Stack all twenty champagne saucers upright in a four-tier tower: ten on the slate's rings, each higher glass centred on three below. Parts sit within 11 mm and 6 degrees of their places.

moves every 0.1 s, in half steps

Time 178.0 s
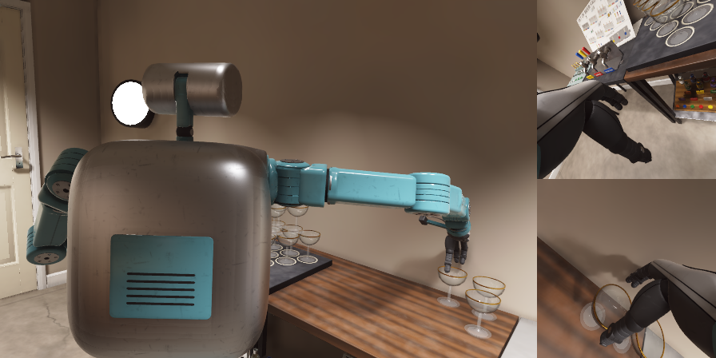C509 R648605530500600500568500573096t515491624i521603625m504603625e589537457 L422615530500600500504500400088t515505624i521402625m504402625e354589493

R500502500t500501501i500499500m500499500
R498512501
R494522501498500501500t500504501i500498500m500498500
R496528500i500498501m500499500
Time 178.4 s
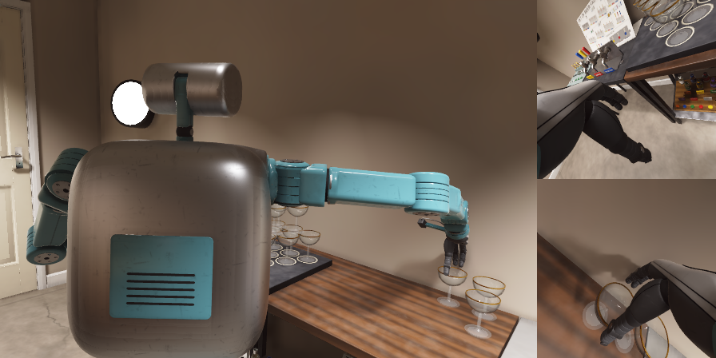C509 R648607530500600500568500574095t515492624i521601625m504602625e589537457 L422615530500600500504500400088t515505624i521402625m504402625e354589493

R498528501t500510502i500494501m500497500
R501520502t500503500i500495500m500496500
R498510501t500506499i500491499m500491500
R499504498t500498500i500496500m500499500
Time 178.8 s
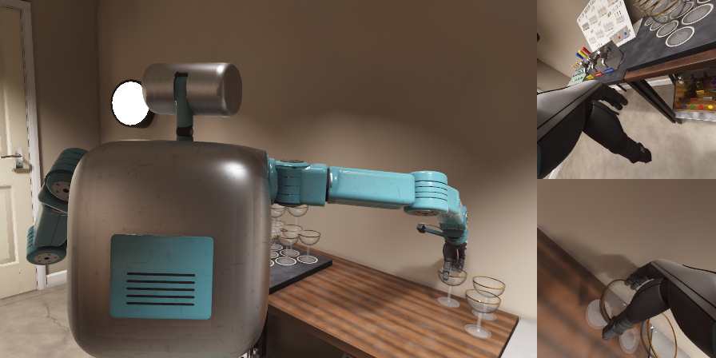C509 R647612530500600499568500573081t515499626i521594625m504595625e590538459 L422615530500600500504500400088t515505624i521402625m504402625e354589493

Rt500506501i500498501m500499500
Rt500516502i500492502m500497500
Rt501524502i500487502m500493500
Rt501520501i499486501
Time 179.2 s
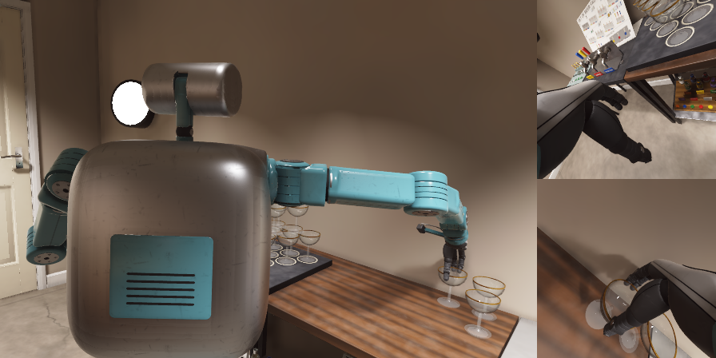C509 R647612530500600499568500573077t515503626i521593627m504594625e590538459 L422615530500600500504500400088t515505624i521402625m504402625e354589493

Rt501521500i499483500m500493500
hold
R496492505m500493500
R489480509
R473468517500496500500e499502482
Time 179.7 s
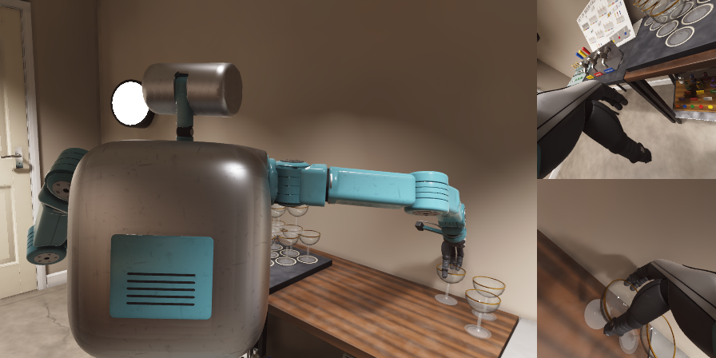C509 R646609531500600499568500574075t515503626i521592626m504593626e590537458 L422615530500600500504500400088t515505624i521402625m504402625e354589493

R458458528502494499500e499502478
R442450540502490499500e497500483
R431444548501486502500
R424444552501484502500
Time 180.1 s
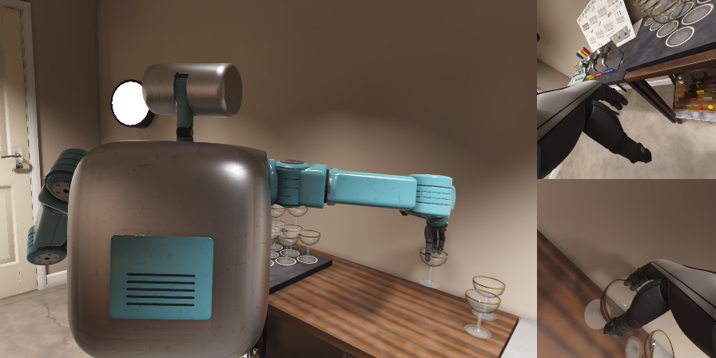C509 R633599540500600500561500579075t515503626i521592626m504593626e589537455 L422615530500600500504500400088t515505624i521402625m504402625e354589493

R420446554500482500500
R419448555498480501500
R417448556498480501500
R417448556500478500500
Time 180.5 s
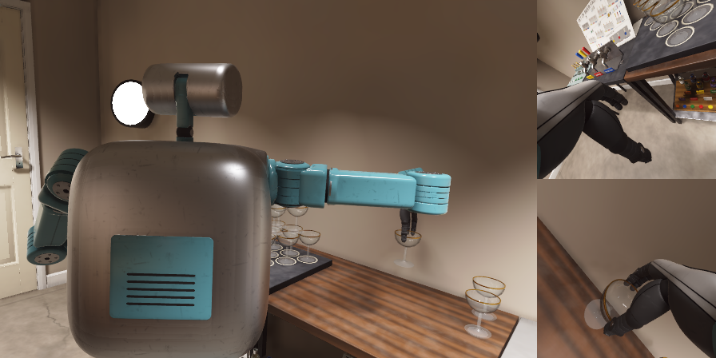C509 R615587551500600500549500587075t515503626i521592626m504593626e590536458 L422615530500600500504500400088t515505624i521402625m504402625e354589493

R419448555500476500500
R419450555501476502500
R417450556501476502500
R417448556500474500500
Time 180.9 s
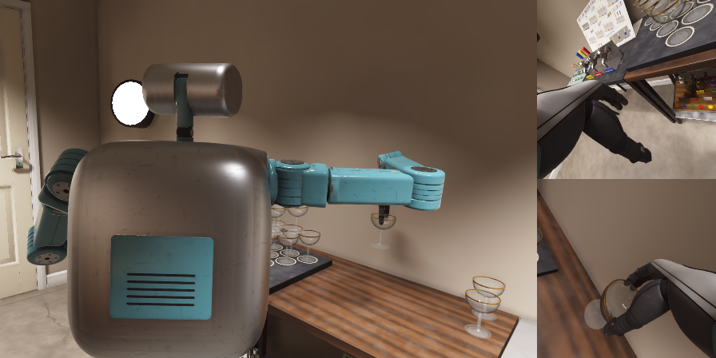C509 R598577563500600500533500594075t515503626i521592626m504593626e590535466 L422615530500600500504500400088t515505624i521402625m504402625e354589493

R419448555500474500500
R419450555500474500500
R419450555501472502500
R419448557501472502500e485482568
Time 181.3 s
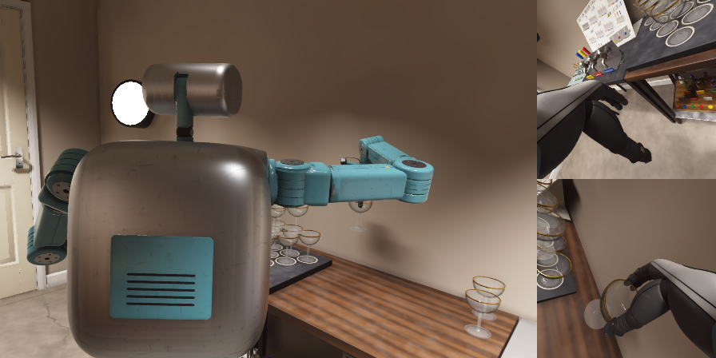C509 R582567573500600500516500599075t515503626i521592626m504593626e588533478 L422615530500600500504500400088t515505624i521402625m504402625e354589493

R419448557500474500500e482476570
R419448555500474500500e477474570
R418450553500474500500e473474570
R417450556500474500500e467474571
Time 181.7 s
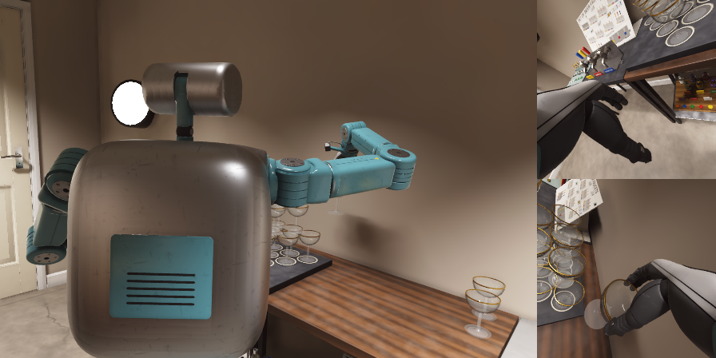C509 R565556585500600500496500600075t515503626i521592626m504593626e583528493 L422615530500600500504500400088t515505624i521402625m504402625e354589493

R417450556500474500500e458474572
R416454554501476502500e453472568
R411460554503476501500
R409468554502478499500
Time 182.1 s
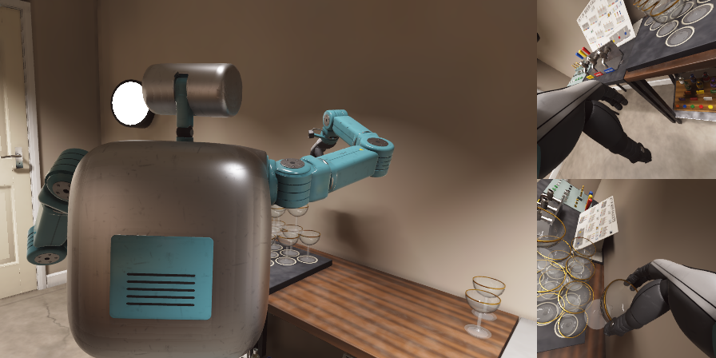C509 R544546598500600500476500597075t515503626i521592626m504593626e573522508 L422615530500600500504500400088t515505624i521402625m504402625e354589493

R405474551500478500500
R403486548500480500500
R400496547502482499500
R401508544502484499500
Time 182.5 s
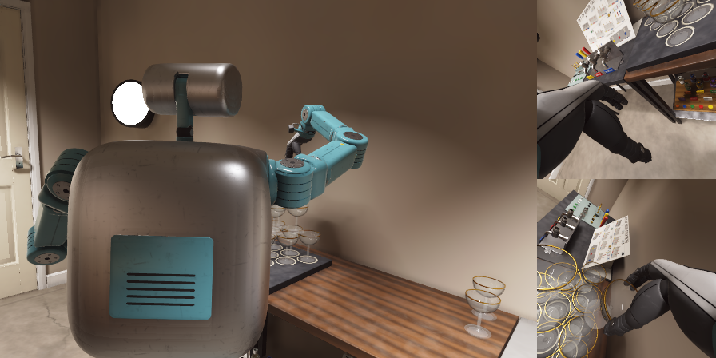C509 R523544608500600500462500592075t515503626i521592626m504593626e559519522 L422615530500600500504500400088t515505624i521402625m504402625e354589493

R405516540500484500500e431498545
R417522533501488502500e443502534
R433522524503492501500e456504527
R453522515e472506516
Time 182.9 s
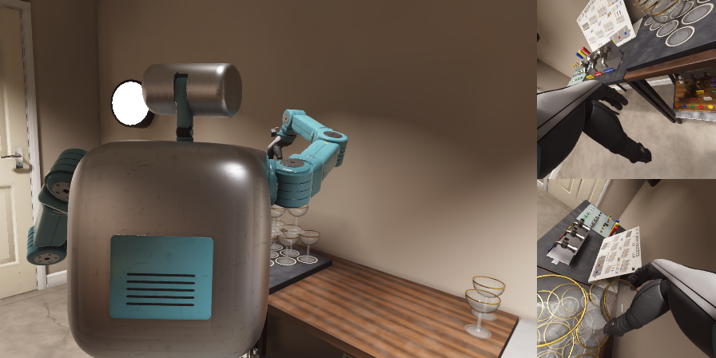C509 R506548614500600500454500589075t515503626i521592626m504593626e546519530 L422615530500600500504500400088t515505624i521402625m504402625e354589493

R468514509500498500500
R486506503
R496502500
hold
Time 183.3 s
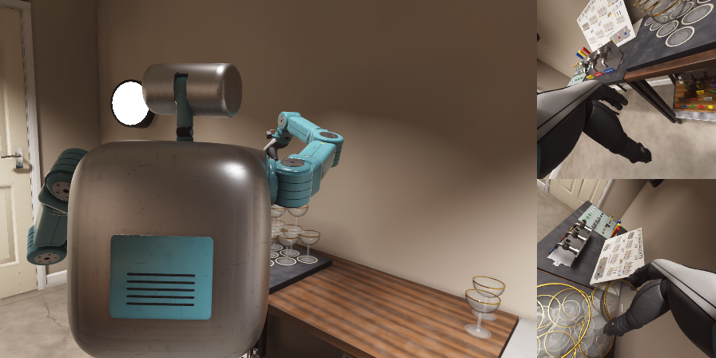C509 R503550615500600500454500589075t515503626i521592626m504593626e543520531 L422615530500600500504500400088t515505624i521402625m504402625e354589493

hold
R492504498503500498500
R484512493504500495500
R484516493504500495500
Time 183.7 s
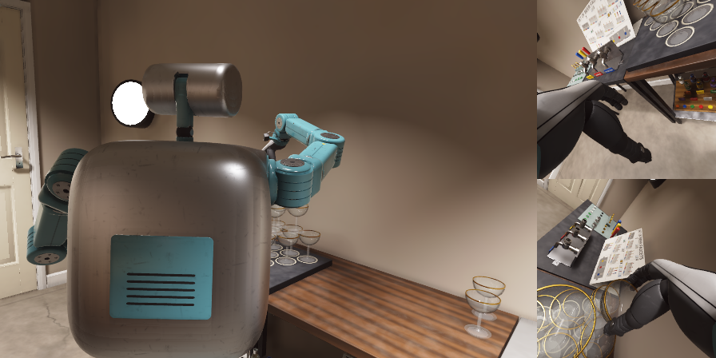C509 R501552614502600502454499589075t515503626i521592626m504593626e544521531 L422615530500600500504500400088t515505624i521402625m504402625e354589493

R491514496t500515501i499488501m501495500
R497508499t500505500i500496500m500498500
R500504500t500499500i500501500m500501500
Rt500499500i500501500
Rt500499500i500502500m500502500
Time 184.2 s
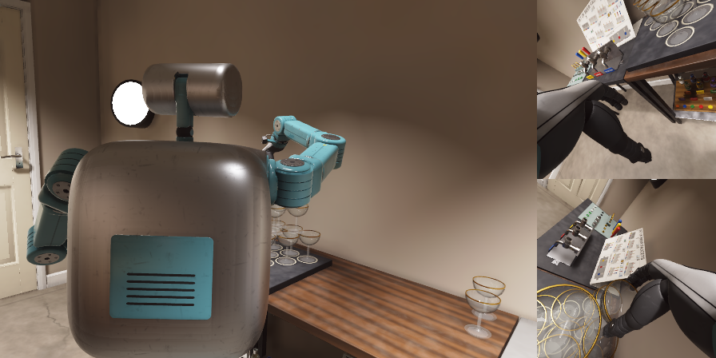C509 R501553614502600503454499589080t515500626i521595626m504595626e545521530 L422615530500600500504500400088t515505624i521402625m504402625e354589493

Rt500499500i500502500m500503500
Rt500495500i500503501m500507500
Rt500491498i500506500m500507500
Ri500505499
R500498500t500496499
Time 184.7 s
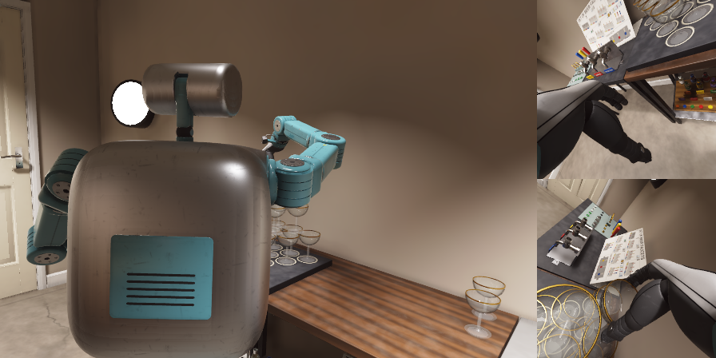C509 R501553614502600503454499589094t515492624i521600626m504602626e545521530 L422615530500600500504500400088t515505624i521402625m504402625e354589493

R500486500i500503499
R500472500t500499500
R502470499
R508474493500502500500
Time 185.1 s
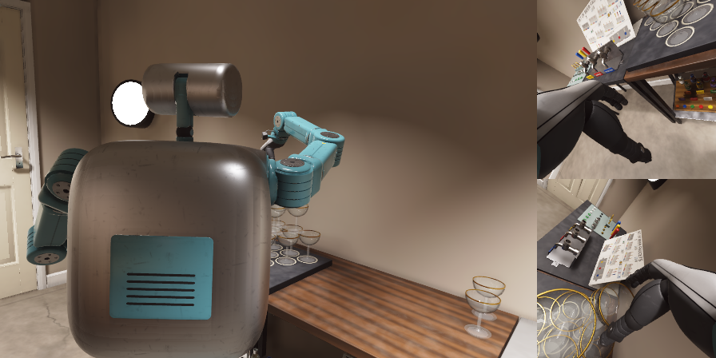C509 R501549614502600503454499589096t515490624i521601626m504603626e544520530 L422615530500600500504500400088t515505624i521402625m504402625e354589493

R521482481500506500500
R540486466500508500500
R559490451500512500500
R573492438498514501500e581498443
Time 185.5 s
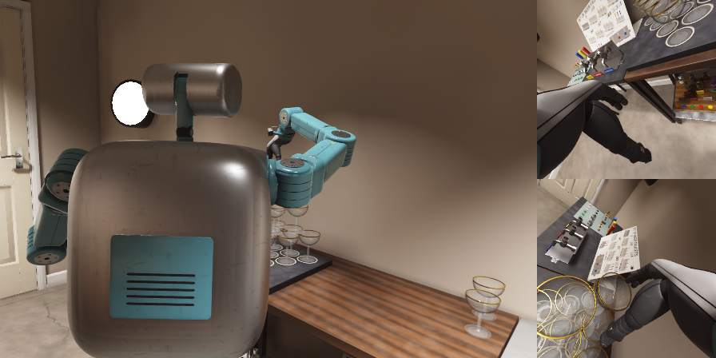C509 R509546607503600503460499591096t515490624i521601626m504603626e553519525 L422615530500600500504500400088t515505624i521402625m504402625e354589493

R581496432498518501500e581496436
R583498428498520501500
R585498427498522501500
R585496427498522501500
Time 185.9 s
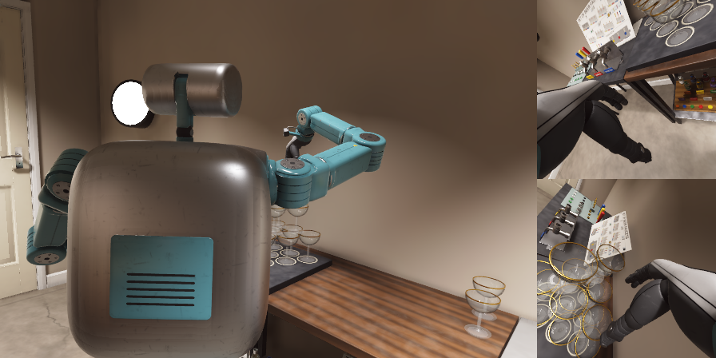C509 R526545592502600502473498596096t515490624i521601626m504603626e570520511 L422615530500600500504500400088t515505624i521402625m504402625e354589493

R585500427498524501500
R583502428498526501500
R584502430498526501500
R584504430498526501500
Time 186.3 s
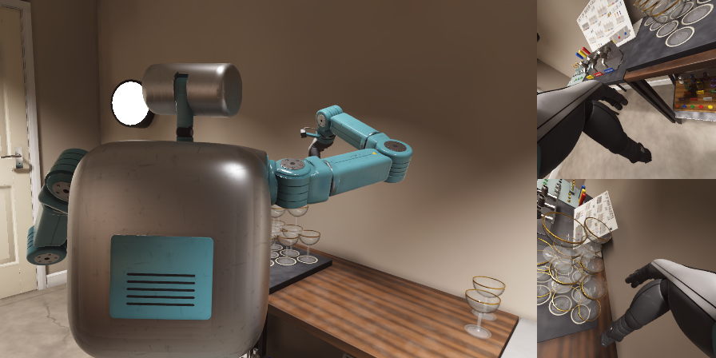C509 R545545577502600502492498600096t515490624i521601626m504603626e582524494 L422615530500600500504500400088t515505624i521402625m504402625e354589493

R584508430498528501500
R583512428497530499500
R582516429498530501500
R583520431498530501500
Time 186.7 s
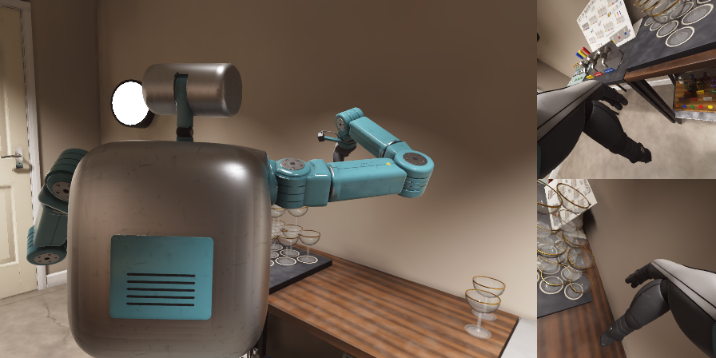C509 R563548562501600501513499599096t515490624i521601626m504603626e588530477 L422615530500600500504500400088t515505624i521402625m504402625e354589493

R583524431498530501500
R581528432498530501500
R581532432498530501500
R579536433498530501500e497534429 Le502500499
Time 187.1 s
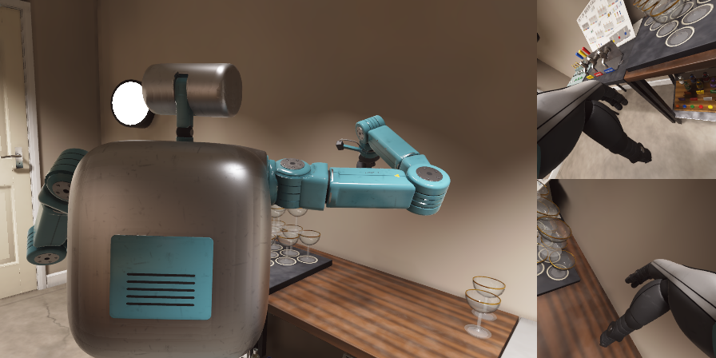C509 R580554547500600501535499594096t515490624i521601626m504603626e590536460 L422615530500600500504500400088t515505624i521402625m504402625e354589493

R577540434498530501500e491536431
R576546435500530500500e487532432
R576550435499530498500e484524431
R574554436499530498500e481524437
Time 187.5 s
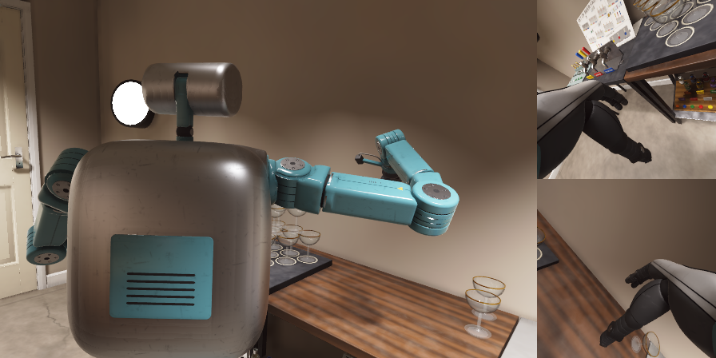C509 R597563533500600500555500584096t515490624i521601626m504603626e587543445 L422615530500600500504500400088t515505624i521402625m504402625e354589493

R571556439500530500500e479524443
R571556439500528500500e479520450
R571558439500526500500e478518453
R571558439500526500500e478516457
